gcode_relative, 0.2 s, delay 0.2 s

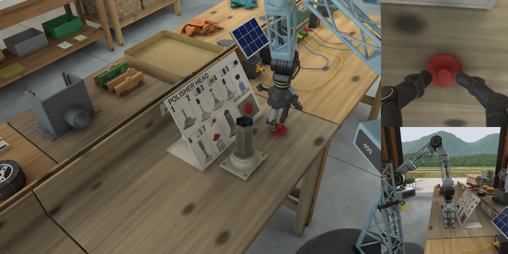R 239 -470 47, 0 0 -100, -78 -63 0, 38, tips 0 -32 176, 30 125 157, 0 29 178, -30 122 159. Base. Camera 698 495 927, -8 -76 -64, -98 18 -9

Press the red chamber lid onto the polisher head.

G91 G1 X-0.4 Y0.2 Z-0.7 A0.0 B0.0 C0.0 S24.3
M100 (thumb) 0.0 2.1 0.0
M100 (middle) 0.0 -2.9 0.0
